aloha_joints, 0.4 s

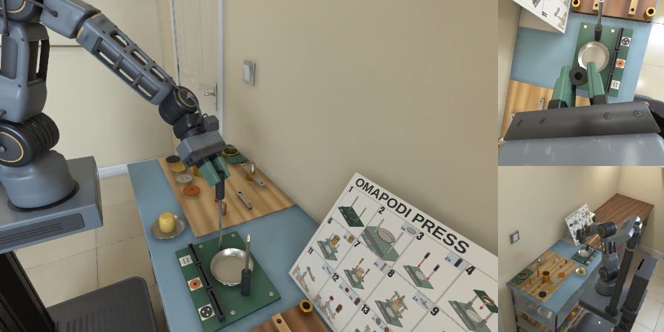R joints 26 14 120 -72 31 104, 444 -290 238, 24 -67 -71, -94 -33 0, 20. Torso joints 539. Base. Camera 251 -761 557, 44 75 -49, 88 -48 5
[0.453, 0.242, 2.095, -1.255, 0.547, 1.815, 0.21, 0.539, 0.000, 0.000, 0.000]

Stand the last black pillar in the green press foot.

[0.452, 0.265, 2.104, -1.307, 0.537, 1.875, 0.11, 0.539, 0.000, 0.000, 0.000]
